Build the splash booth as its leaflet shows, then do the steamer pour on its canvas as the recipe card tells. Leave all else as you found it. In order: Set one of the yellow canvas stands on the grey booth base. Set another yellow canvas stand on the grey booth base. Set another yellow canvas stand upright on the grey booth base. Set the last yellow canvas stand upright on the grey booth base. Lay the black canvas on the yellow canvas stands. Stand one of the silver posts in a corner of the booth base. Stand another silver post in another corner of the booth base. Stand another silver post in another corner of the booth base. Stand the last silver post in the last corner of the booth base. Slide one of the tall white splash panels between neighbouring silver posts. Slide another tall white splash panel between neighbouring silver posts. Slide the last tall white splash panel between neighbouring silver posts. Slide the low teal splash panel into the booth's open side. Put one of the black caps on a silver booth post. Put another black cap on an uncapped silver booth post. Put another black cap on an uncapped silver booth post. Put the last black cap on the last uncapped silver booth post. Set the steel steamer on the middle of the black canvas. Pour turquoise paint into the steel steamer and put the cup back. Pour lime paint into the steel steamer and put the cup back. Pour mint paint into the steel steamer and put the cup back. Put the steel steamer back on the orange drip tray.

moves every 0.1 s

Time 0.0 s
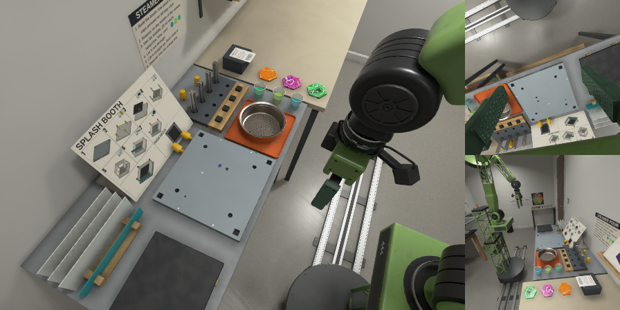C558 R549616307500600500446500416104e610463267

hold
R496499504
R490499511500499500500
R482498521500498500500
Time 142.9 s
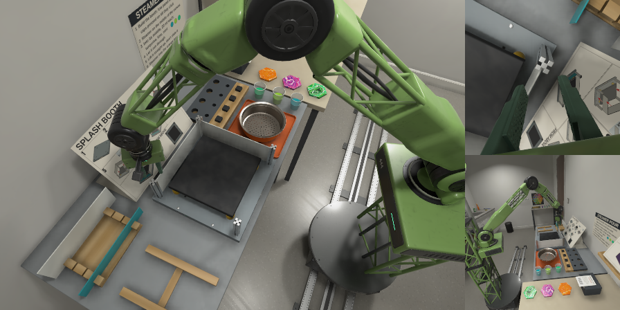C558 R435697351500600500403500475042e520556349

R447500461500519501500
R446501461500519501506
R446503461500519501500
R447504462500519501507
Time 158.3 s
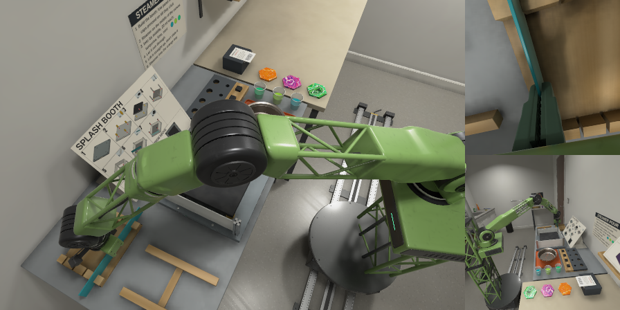C558 R407730300499600500409499541002e499599316

R500480500
R502467501
R505460502
R509448504500501499500
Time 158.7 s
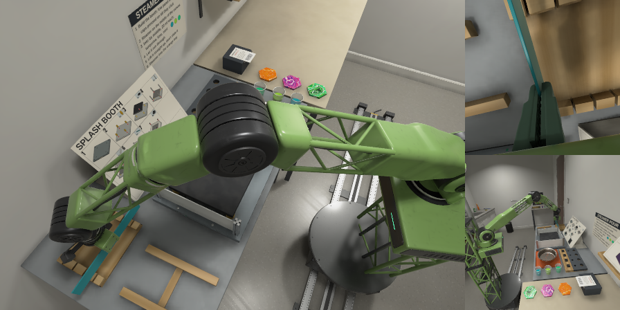C558 R409716301499600500409499541002e503590317

R513441505500502499500
R522440509500503499500
R532447512501504499500
R545461517501506499500
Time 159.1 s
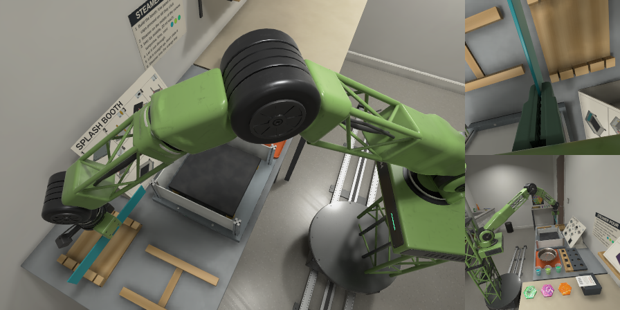C558 R420692305500600501411499546002e513568320

R554476521501507499500
R560488524501508499500
R562496524501508499500
R563500524501508498500
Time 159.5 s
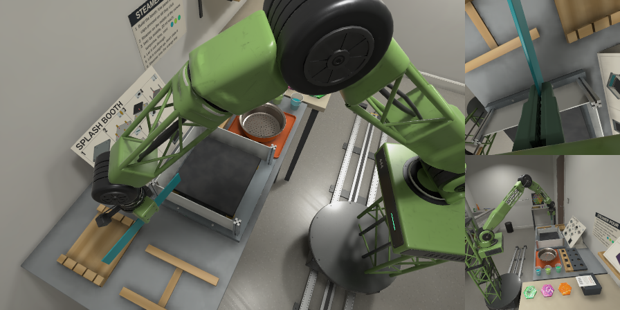C558 R442688313500600502416499555002e528548325

R562500524501508498500
R557500522501508498500
R551500519501507499500
R538501515501505499500
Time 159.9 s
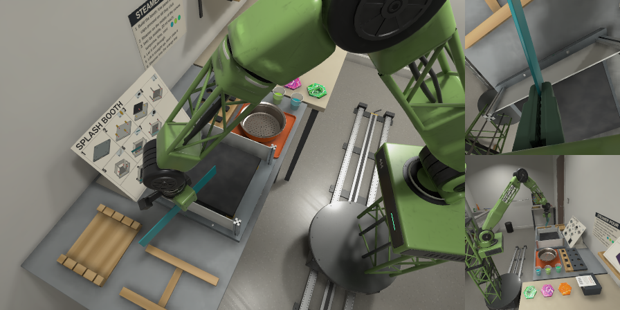C558 R468687323501600503424499565002e538535330

R525500510
R512501505
R504501501500501499500
hold
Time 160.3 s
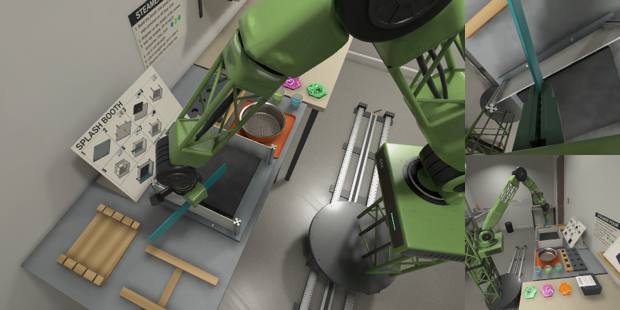C558 R473688325502600503425500566002e541532331

hold
hold
B498495502
B495486507
B492475512
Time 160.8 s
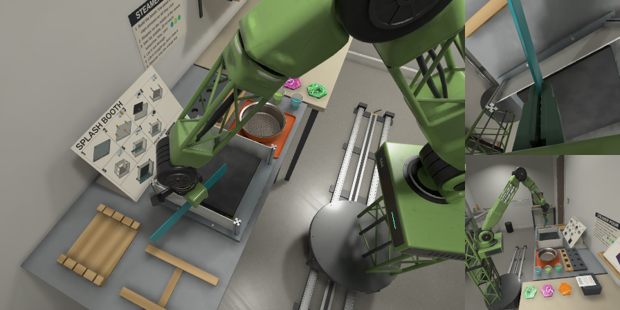C558 R474688325503600503424500566002e542533332

B489465516
B485457520
B481450524
B478444527
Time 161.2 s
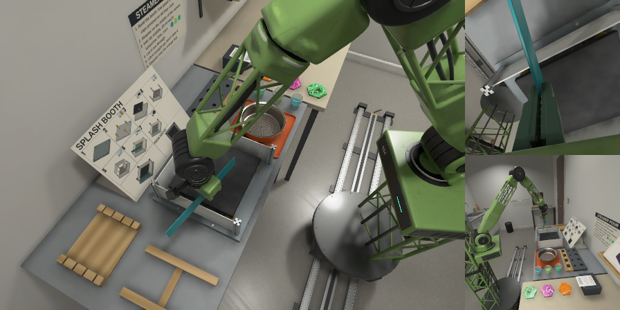C558 R483688330502600503421500561002e551533341

B476440529
B473438530
B471438530
B471440530
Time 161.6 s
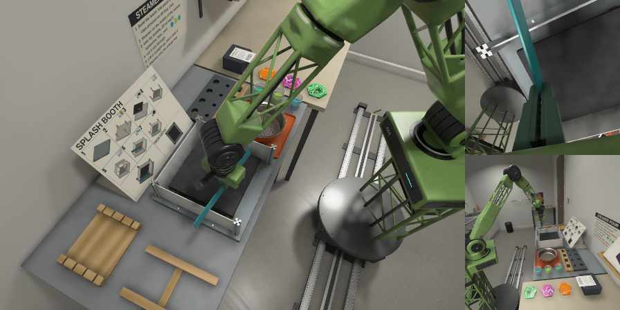C558 R499688339502600503416500554002e566533356

B470443529
R500500500 B471447527
B473452524
B476460521
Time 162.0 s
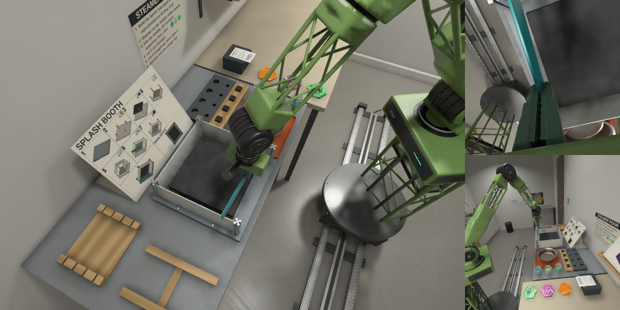C558 R513687346502600503412500548002e580532369

B480468517
B485477513
B490485508
hold
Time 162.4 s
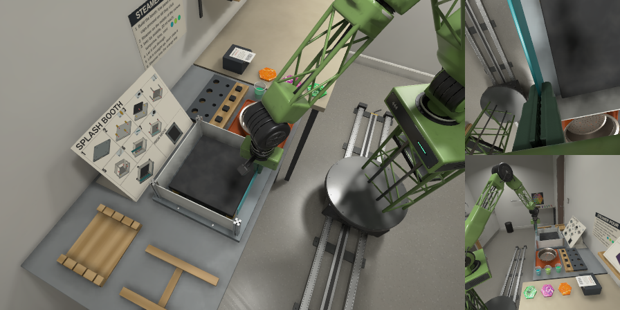C558 R523688351502600503410500543002e587533376

hold
hold
hold
hold
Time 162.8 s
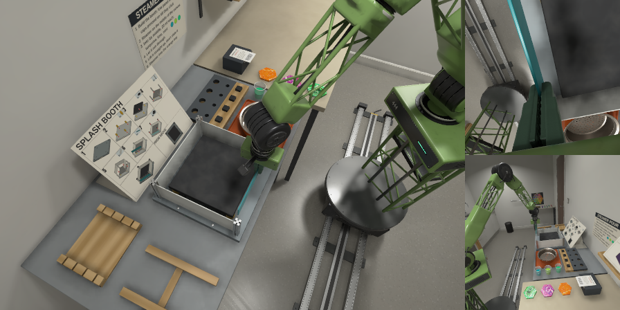C558 R523688351502600503410500543002e587533375

hold
R501505500
R501510499
R501513499
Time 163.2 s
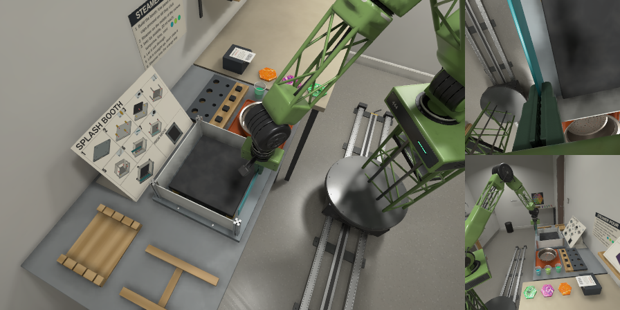C558 R524690351502600503410500543002e586534375

R501513499
R501511499
R500509499
R500504500
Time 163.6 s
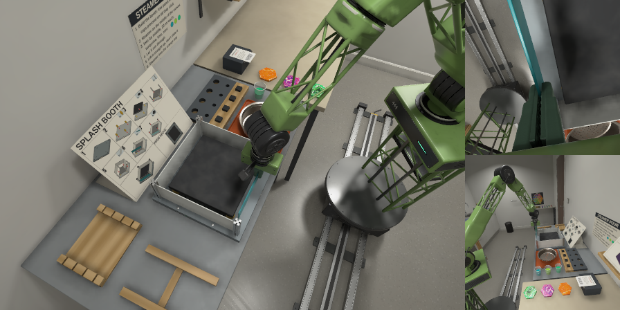C558 R524695350502600504410500543002e584536374

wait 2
R500500500
hold
R500503500
R500506500
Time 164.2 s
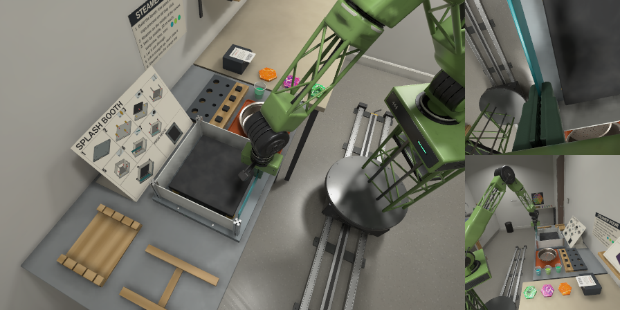C558 R524695351502600503410500543002e583537374

R499506499
R499505498
R499504498
R499504498499500500500
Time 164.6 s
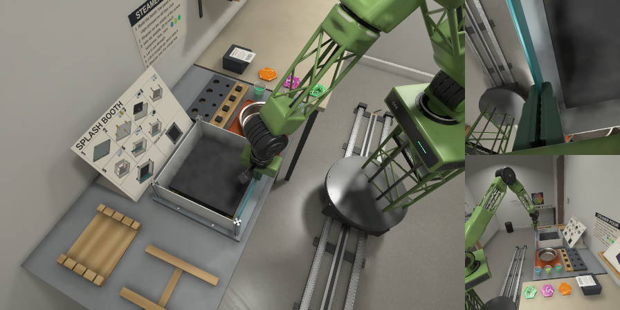C558 R524697350502600503410500543002e582539373

R500503499
R500503500498500501500
R500504501498500501500
R501504502498500501500
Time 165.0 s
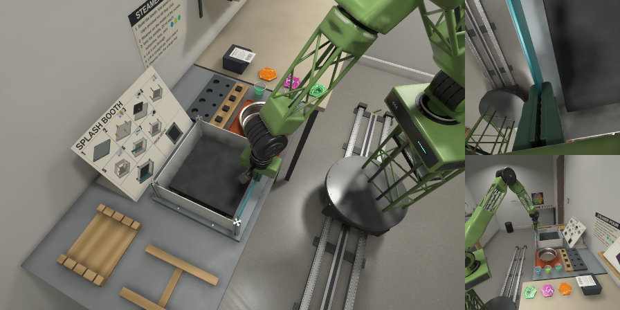C558 R523699350501600501410500543002e581539373

hold
hold
hold
hold
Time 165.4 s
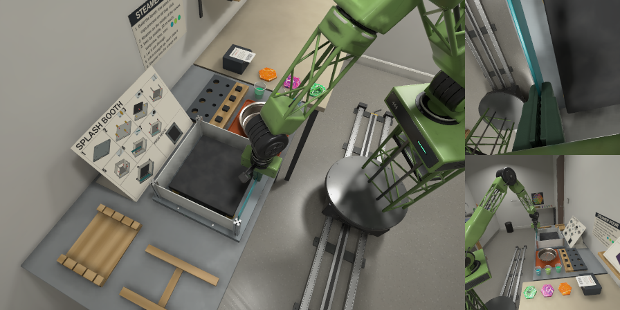C558 R524700350500600500410500543002e581539374

R500508501
R500517500
R500526500
R500531500
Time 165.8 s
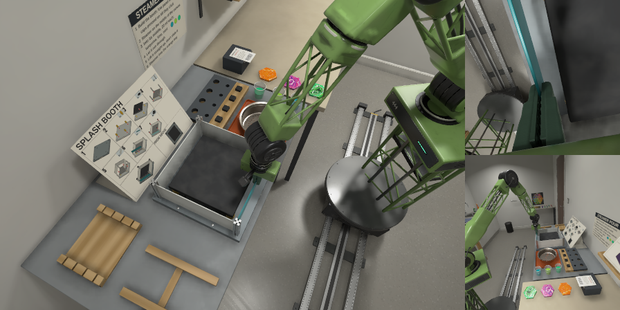C558 R524708350500600500410500543002e578543372

R500535500
R500535500
R500530500
R500524500
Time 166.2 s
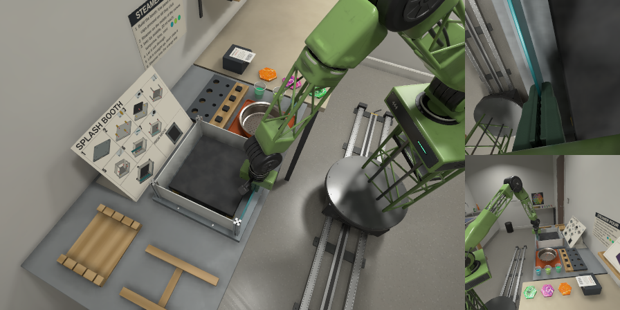C558 R524722350500600500410500543002e570553369

R500517500
R501512500
R500506500
hold
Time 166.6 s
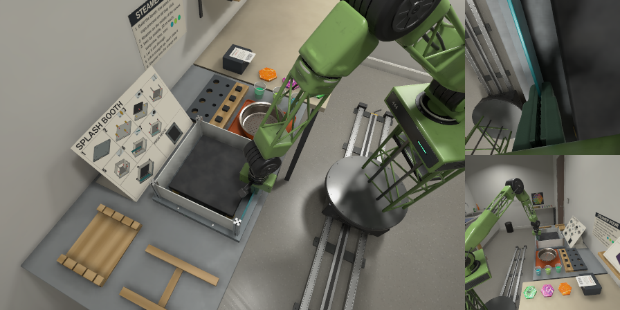C558 R524726350500600500410500543002e567557368

hold
hold
R500500500500500500510
R500500500500500500508
hold
